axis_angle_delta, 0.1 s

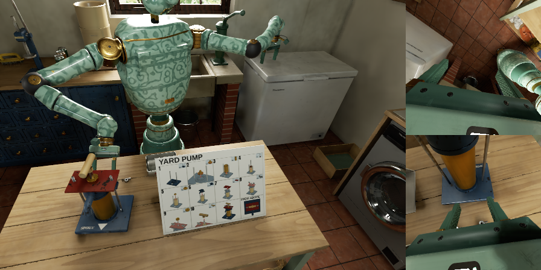R 394 -458 106, 57 -40 -72, -47 -87 11, 61. L 232 677 313, 0 0 -100, 0 -100 0, 110. Base. Camera 1117 -520 850, -60 48 -64, 59 80 4

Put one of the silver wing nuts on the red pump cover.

right position: -1.1 0.1 -0.8; rotation: 0.48 0.87 0.10 9.9
left position: 0.0 0.0 0.0
base: 0.0 0.0 0.0
